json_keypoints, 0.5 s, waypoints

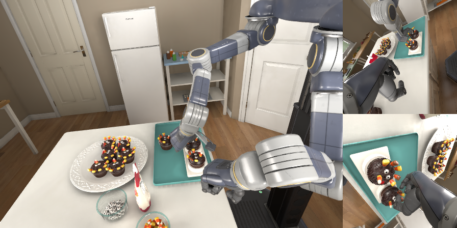R 445 46 64, -32 -69 -65, 82 14 -56, 9, tips 18 29 106, 18 64 108, 7 43 74, -10 40 66, -21 39 59. L 391 354 147, 1 0 -100, -58 81 0, 9, tips 18 -30 106, 18 -65 108, 7 -43 74, -10 -40 66, -22 -39 59. Base. Camera 495 651 575, 1 -86 -52, -99 5 -10
{"right": {"points": [483.6, 129.2, 141.0, 432.9, 44.2, 71.7, 456.5, 48.2, 55.5], "thumb": [17.8, 29.4, 106.2], "index": [18.1, 63.8, 107.8], "middle": [6.5, 43.0, 73.6], "ring": [-9.6, 40.0, 65.6], "little": [-21.0, 39.0, 59.3]}, "left": {"points": [390.0, 353.7, 266.8, 382.3, 365.4, 146.8, 399.1, 341.8, 146.9], "thumb": [17.7, -29.9, 106.5], "index": [17.5, -64.6, 107.7], "middle": [6.7, -43.1, 74.0], "ring": [-10.1, -40.3, 65.8], "little": [-21.5, -39.1, 59.4]}, "base": [0.0, 0.0, 0.000]}

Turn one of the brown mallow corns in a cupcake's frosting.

{"right": {"points": [483.4, 129.9, 140.4, 435.7, 45.4, 69.0, 453.2, 48.4, 56.9], "thumb": [17.8, 34.4, 106.2], "index": [18.6, 56.8, 108.0], "middle": [6.5, 43.1, 73.7], "ring": [-9.6, 40.1, 65.1], "little": [-21.7, 38.9, 59.4]}, "left": {"points": [390.0, 353.6, 266.8, 382.2, 365.5, 146.8, 399.2, 341.7, 146.9], "thumb": [17.6, -30.1, 106.5], "index": [17.4, -64.5, 107.6], "middle": [6.7, -43.3, 73.6], "ring": [-10.1, -40.2, 65.8], "little": [-20.8, -38.7, 59.4]}, "base": [0.1, -0.1, 0.000]}
